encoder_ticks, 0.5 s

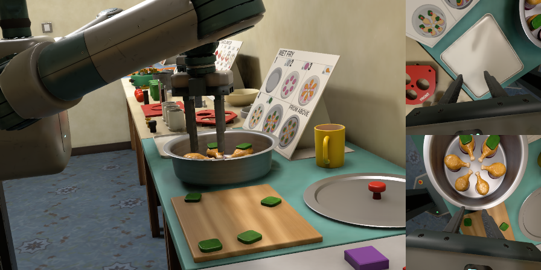R joints 112 36 -100 130 -75 81 31, 441 -129 107, 1 0 -100, 87 -50 1, 52. L joints 121 61 -114 119 -76 86 24, 500 347 112, 0 0 -100, -51 -86 0, 64. Torso joints 563. Base. Camera 243 -1159 391, 17 96 -24, 98 -20 -7
3326,2458,905,3531,1193,2965,2404,52,3430,2747,746,3407,1187,3027,2321,64,563,0,0,2048

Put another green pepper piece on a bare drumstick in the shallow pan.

3294,2589,884,3668,1133,2969,2313,52,3429,2746,746,3406,1187,3028,2320,64,563,0,0,2048
